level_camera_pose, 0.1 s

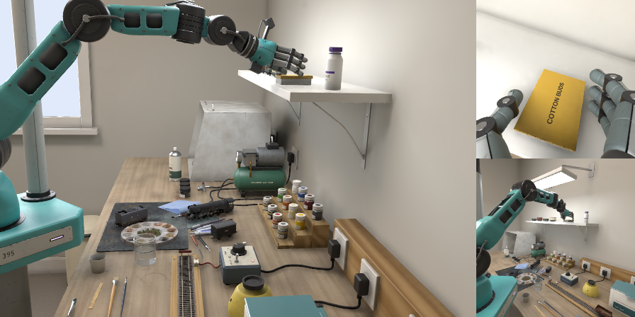R 143 54 1223, 86 40 33, 44 -22 -87, 71, tips 0 -44 122, 19 42 123, 0 42 123, -19 42 123. Camera 565, 1 24 97, 100 -3 0
R536513556586540533544478413071t500500500i500500500m500500500r500500500

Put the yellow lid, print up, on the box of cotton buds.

R538511552585543530542477412072r500501500
